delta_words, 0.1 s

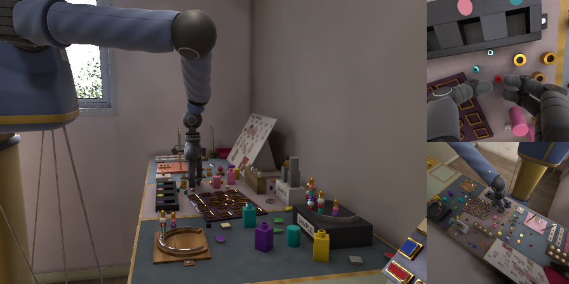R -82 370 1268, 0 100 -1, 7 1 100, 19, tips 0 -21 159, 15 20 160, -15 20 160. Camera 393, 0 15 99, 100 1 0

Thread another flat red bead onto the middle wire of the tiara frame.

R right 3 down 11 open 1t500500500i500500500m500500500
